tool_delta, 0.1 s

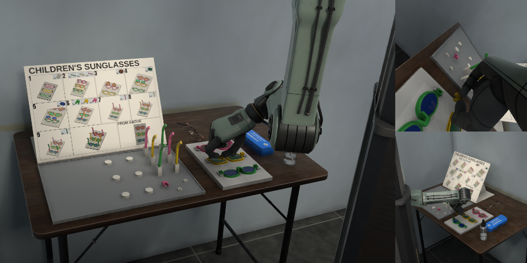R 101 667 1228, -23 94 25, -91 -12 -39, 1, tips 22 41 128, 25 68 130, 8 54 75, -14 52 67. Base. Camera 722, 3 43 90, 100 -6 0

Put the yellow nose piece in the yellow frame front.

R468464515501502500499t501509496i501492496m500500500r500500500 B500500500
